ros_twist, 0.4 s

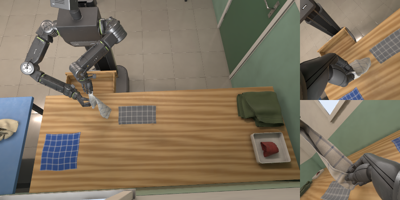R 532 48 946, -3 99 -17, 100 3 1, 0, tips 11 36 105, 16 43 106, 3 42 107, -11 38 103, -23 40 92. L 551 89 1140, 66 5 -75, 75 7 66, 0, tips 13 -40 101, 18 -46 105, 3 -47 104, -11 -43 103, -23 -44 92. Base. Camera 1063 432 2217, -38 2 -92, 5 100 0

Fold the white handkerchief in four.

right_twist: {linear: {x: 0.005, y: -0.036, z: 0.015}, angular: {x: -0.10, y: 0.00, z: 0.05}}
right_gripper: {position: 0.000}
right_thumb: {thumb_x: 0.000, thumb_y: 0.000, thumb_z: 0.000}
right_index: {index_x: 0.000, index_y: 0.000, index_z: 0.000}
right_middle: {middle_x: 0.000, middle_y: 0.000, middle_z: 0.000}
right_ring: {ring_x: 0.000, ring_y: 0.000, ring_z: 0.000}
right_little: {little_x: 0.000, little_y: 0.000, little_z: 0.000}
left_twist: {linear: {x: 0.000, y: -0.001, z: -0.001}, angular: {x: -0.01, y: 0.04, z: 0.67}}
left_gripper: {position: 0.000}
left_thumb: {thumb_x: 0.000, thumb_y: 0.000, thumb_z: 0.000}
left_index: {index_x: 0.000, index_y: 0.000, index_z: 0.000}
left_middle: {middle_x: 0.000, middle_y: 0.000, middle_z: 0.000}
left_ring: {ring_x: 0.000, ring_y: 0.000, ring_z: 0.000}
left_little: {little_x: 0.000, little_y: 0.000, little_z: 0.000}
cmd_vel: {linear: {x: 0.000, y: 0.000}, angular: {z: 0.000}}
